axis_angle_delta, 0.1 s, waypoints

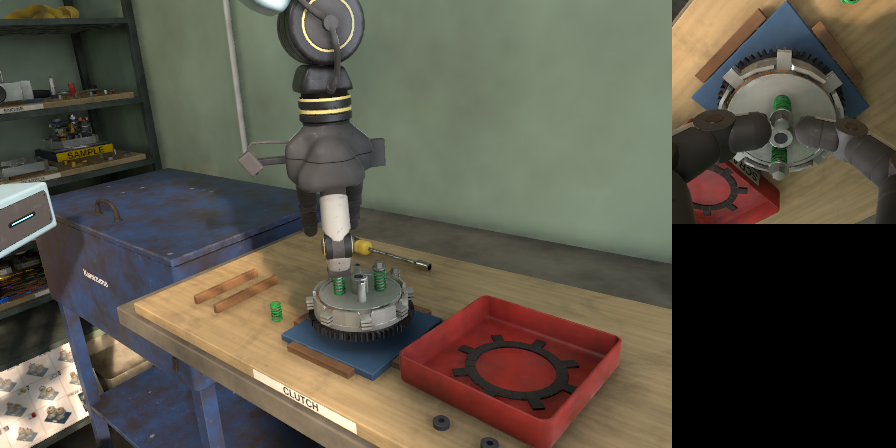R 674 -1 117, 0 0 -100, -12 99 0, 16, tips 0 -21 158, 30 121 161, 0 18 161, -30 124 157. Camera 723 -590 371, -7 94 -32, 100 5 -7

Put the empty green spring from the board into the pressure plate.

position: 0.0 0.0 0.0; rotation: -0.02 0.03 -1.00 0.5; gripper: 1.6; thumb: 0.0 0.0 0.0; index: 0.0 0.4 -0.4; middle: 0.0 0.0 0.0; ring: 0.0 0.0 0.0
